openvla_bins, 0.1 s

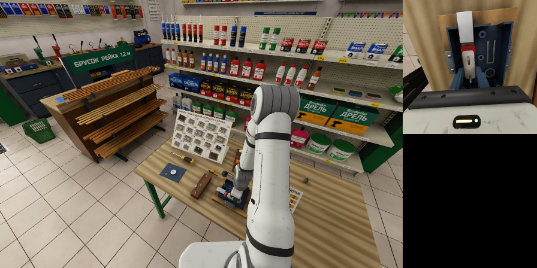R 189 343 796, 0 77 64, 51 -55 66, 29. Base. Camera 824, 0 -77 -64

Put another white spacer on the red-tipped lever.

130 117 126 128 127 127 75 128 128 128
